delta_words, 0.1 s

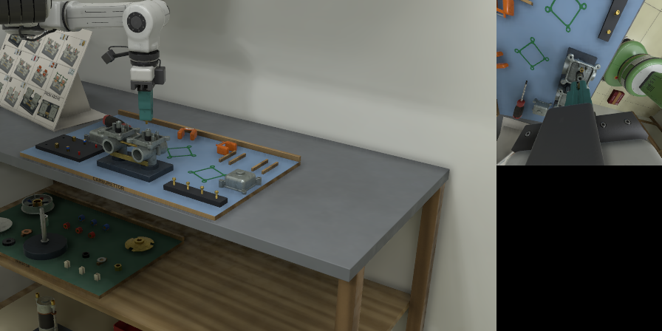R -228 543 1562, 0 100 0, -5 0 -100, 5. Base. Camera 705, 1 39 92, 100 -2 0

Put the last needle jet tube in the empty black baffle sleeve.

R right 3 down 6 near 1 tipaway 0 close 4 B500500500
